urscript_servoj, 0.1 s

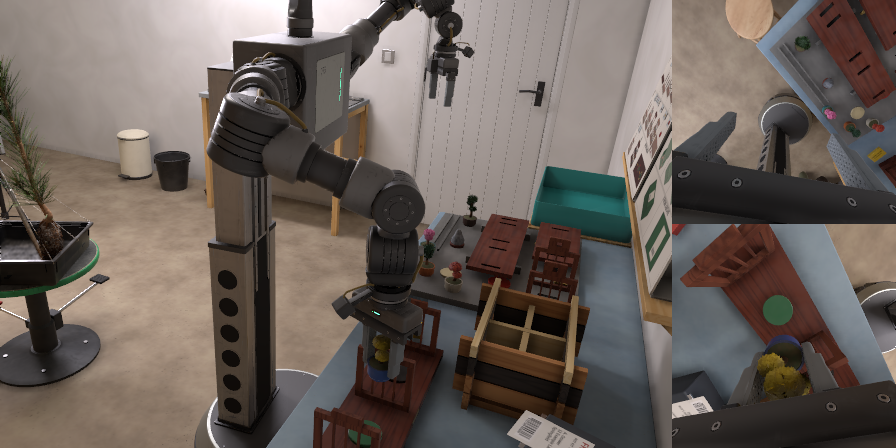R joints 97 72 -117 91 -70 2 44, 428 -581 158, 0 0 -100, -90 45 0, 43. L joints 150 54 -125 136 -79 34 -166, 360 360 425, 0 0 -100, 50 -87 0, 110. Torso joints 884. Base. Camera 564 -1322 732, -27 88 -40, 95 31 4
servoj([1.6999, 1.2651, -2.0497, 1.5803, -1.2177, 0.0363, 0.7735]) # right
rq_move(155) # right
servoj([2.6136, 0.9507, -2.1881, 2.3665, -1.3730, 0.5851, -2.8983]) # left
rq_move(0) # left
set_torso([0.884])
set_base([0.000, 0.000, 0.0000])

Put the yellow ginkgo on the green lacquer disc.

servoj([1.5802, 1.2557, -2.0589, 1.4836, -1.0955, 0.0445, 0.8013]) # right
rq_move(178) # right
servoj([2.6137, 0.9519, -2.1888, 2.3669, -1.3736, 0.5846, -2.8992]) # left
set_base([0.000, 0.000, -0.0006])
